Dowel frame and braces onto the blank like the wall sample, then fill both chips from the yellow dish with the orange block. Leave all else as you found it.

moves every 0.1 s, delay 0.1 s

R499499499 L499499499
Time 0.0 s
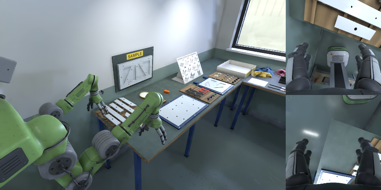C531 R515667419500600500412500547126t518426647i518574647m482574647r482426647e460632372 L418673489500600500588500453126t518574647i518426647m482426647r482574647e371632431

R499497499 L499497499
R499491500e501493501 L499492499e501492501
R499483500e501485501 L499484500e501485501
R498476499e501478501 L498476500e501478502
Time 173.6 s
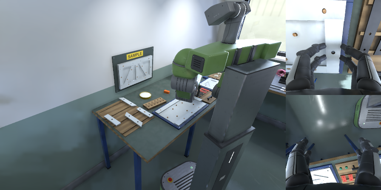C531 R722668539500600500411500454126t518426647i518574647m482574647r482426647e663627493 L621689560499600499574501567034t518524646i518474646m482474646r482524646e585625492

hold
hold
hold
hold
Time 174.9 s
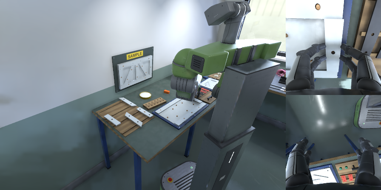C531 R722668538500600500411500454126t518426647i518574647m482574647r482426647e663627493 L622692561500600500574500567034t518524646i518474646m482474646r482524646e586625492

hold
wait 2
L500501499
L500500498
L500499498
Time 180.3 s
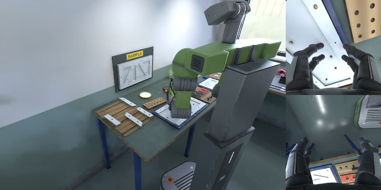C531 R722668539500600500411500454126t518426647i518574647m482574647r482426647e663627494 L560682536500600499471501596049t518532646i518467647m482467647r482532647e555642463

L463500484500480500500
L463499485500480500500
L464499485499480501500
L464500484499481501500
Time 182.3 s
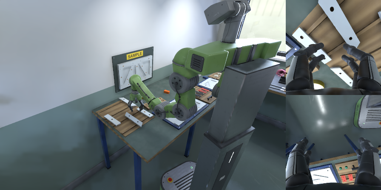C531 R722668539500600500411500454126t518426647i518574647m482574647r482426647e663627494 L485682507501600500401501485049t518532646i518467647m482467647r482532647e533646453

L464499484500481500500
L464499484500481501500
L464500485500481501500
L465500485500480501500
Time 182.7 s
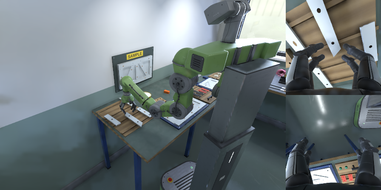C531 R722668538500600500411500454126t518426647i518574647m482574647r482426647e663627494 L470682501501600500409501458049t518532646i518467647m482467647r482532647e525645454

L465500484500480501500
L464501484500481501500
L463504484500483501500
L464506484500487501500
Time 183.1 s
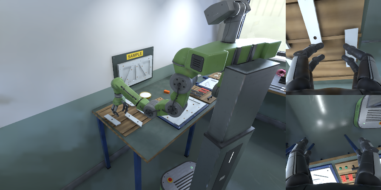C531 R722668538500600500411500454126t518426647i518574647m482574647r482426647e663627494 L455683495501600500424500435049t518532646i518467647m482467647r482532647e515645455

L477504489500493501500
L491501495
hold
hold
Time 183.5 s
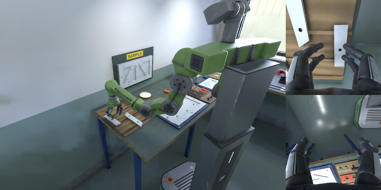C531 R722668538500600500411500454126t518426647i518574647m482574647r482426647e663627494 L448684492500600500428500430049t518532646i518467647m482468647r482532647e511644455

hold
hold
L491507496
L484513493
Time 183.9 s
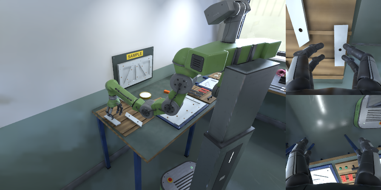C531 R722668538500600500411500454126t518426647i518574647m482574647r482426647e663627494 L447685492500600500428500431049t518532646i518467647m482468647r482532647e511645455

L487510493501499500500
L495503497
hold
hold
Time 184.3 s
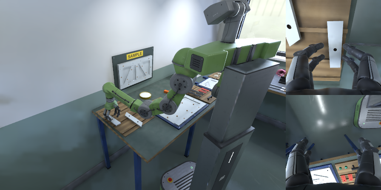C531 R722668538500600500411500454126t518426647i518574647m482574647r482426647e663627494 L444688491500600500429500430049t518532646i518467647m482468647r482532647e509645455

hold
hold
L497505498499498500500
L495510497499496500500
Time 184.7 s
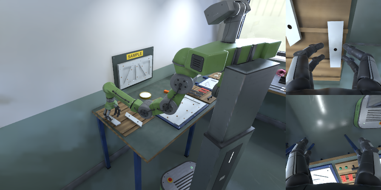C531 R722668538500600500411500454126t518426647i518574647m482574647r482426647e663627494 L443689491500600500429500429049t518532646i518467647m482468647r482532647e509645455

L496513497
L499512498
L500507499500499500500
hold
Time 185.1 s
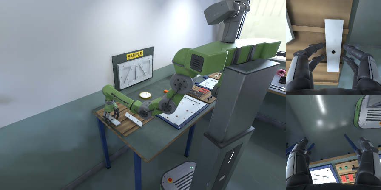C531 R722668538500600500411500454126t518426647i518574647m482574647r482426647e663627494 L442694490500600499431500427049t518532646i518467647m482468647r482532647e508646455

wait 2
Lt500495500i500505500m500506500r500495500
hold
Li500505500m500506500r500495500
Lt500496500i500505500m500506500r500495500
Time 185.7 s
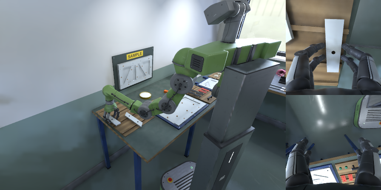C531 R722668538500600500411500454126t518426647i518574647m482574647r482426647e663627494 L442693490500600499432500427041t518528646i518471647m482472647r482529647e508646455

Lt500496500i500505500m500506500r500495500
Lt500501500i500505500m500501499r500499500
Lt500494498i500509497m500511496r500490497
Lt500486496i500519494m500521493r500480493
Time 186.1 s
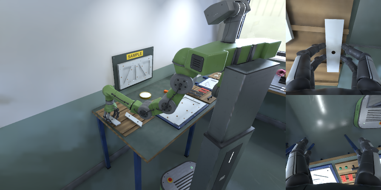C531 R722668538500600500411500454126t518426647i518574647m482574647r482426647e663627494 L442693490500600499432500427036t518527646i518475647m482474647r482527647e508646455

Lt500480493i500526490m500528489r500471489
hold
L500493499r500473490
L501482500
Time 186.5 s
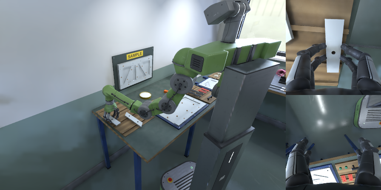C531 R722668538500600500411500454126t518426647i518574647m482574647r482426647e663627494 L442693490500600499432500427034t518525646i518475646m482475646r482525646e508646455

L510475504
L525475512500501500500
L539482519
L548490524
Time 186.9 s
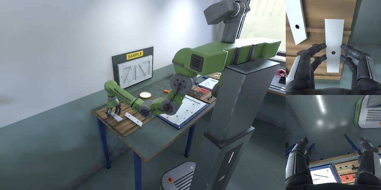C531 R722668538500600500411500454126t518426647i518574647m482574647r482426647e663627494 L451684494499600499431499428034t518525646i518475646m482475646r482525646e513645456

L552497526500501499500
L553499526500502499500
L553499526
L552499526500501499500
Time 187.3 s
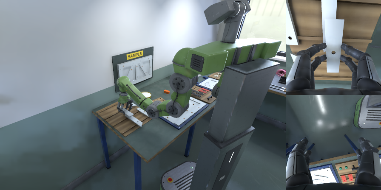C531 R722668538500600500411500454126t518426647i518574647m482574647r482426647e663627494 L472682505499600499430499429034t518525646i518475646m482475646r482525646e525647456

L553500526500501499500
L554500524
L555500520501501499500
L556499514501502499500
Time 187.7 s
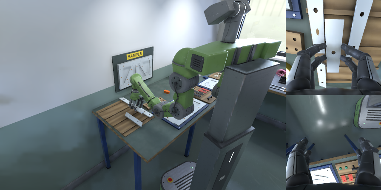C531 R722668539500600500411500454126t518426647i518574647m482574647r482426647e663627494 L494682515499600500429499429034t518525646i518475646m482475646r482525646e535648456

L557499505
L558499496500501499500
L557500487500501499500
L554500480
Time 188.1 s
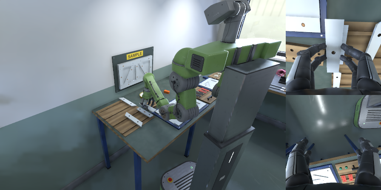C531 R722668539500600500411500454126t518426647i518574647m482574647r482426647e663627494 L518682514499600500428499431034t518525646i518475646m482475646r482525646e546648448

L552501475500501499500
L551502472
L550505471500501499500
L548510472500502498500
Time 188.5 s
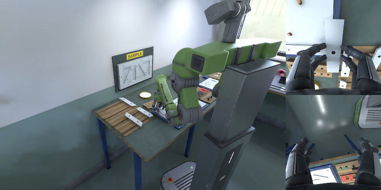C531 R722668538500600500411500454126t518426647i518574647m482574647r482426647e663627494 L539683503499600501427499432034t518525646i518475646m482475646r482525646e553649433

L540516476
L526521484
L513518491499500499500
L505510497
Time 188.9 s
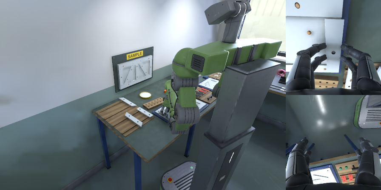C531 R722668538500600500411500454126t518426647i518574647m482574647r482426647e663627494 L551690496500600501426500433034t518525646i518475646m482475646r482525646e553655424

hold
hold
hold
hold
L499502499
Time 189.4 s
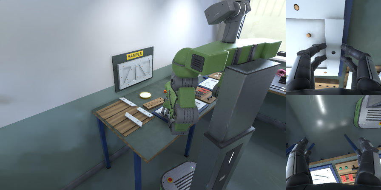C531 R722668538500600500411500454126t518426647i518574647m482574647r482426647e663627494 L552690496500600500426500433034t518525646i518475646m482475646r482525646e553655424

L499503499
L499503499
L499503499e500498499
L499504499e500497499
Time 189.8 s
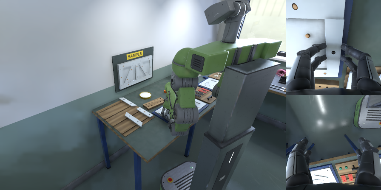C531 R722668538500600500411500454126t518426647i518574647m482574647r482426647e663627494 L551692496500600500426500433034t518525646i518475646m482475646r482525646e553655424

L499504499e500497498
hold
hold
hold
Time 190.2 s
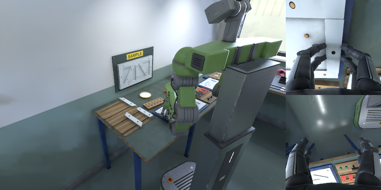C531 R722668538500600500411500454126t518426647i518574647m482574647r482426647e663627494 L551693496500600500426500433034t518525646i518475646m482475646r482525646e553655423

hold
L499500498
L499499498
L500498499499500499500
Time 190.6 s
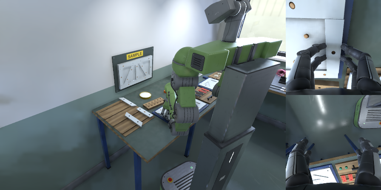C531 R722668538500600500411500454126t518426647i518574647m482574647r482426647e663627494 L551693496500600500426500433034t518525646i518475646m482475646r482525646e553655423

hold
L500499499
hold
L500501499
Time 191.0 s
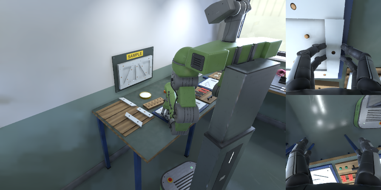C531 R722668538500600500411500454126t518426647i518574647m482574647r482426647e663627494 L551692496501600499426500433034t518525646i518475646m482475646r482525646e553654423

L499502499
L499502499
Li500526490m500526491
hold
